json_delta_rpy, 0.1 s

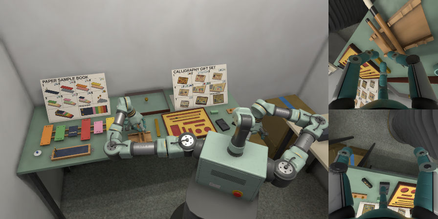R 371 -82 109, 0 0 -100, -31 95 0, 142, tips 0 -82 147, 71 41 147, -71 41 147. L 210 551 81, 17 -36 -92, -39 83 -40, 24, tips 0 20 147, 17 -10 146, -17 -10 147. Base. Camera -673 73 1159, 69 26 -67, 37 -93 1

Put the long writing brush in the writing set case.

{"left": {"position": {"x": -2.7, "y": 2.0, "z": -6.2}, "rotation": {"roll": -0.1, "pitch": -0.1, "yaw": 1.5}, "grip": 0.16}}
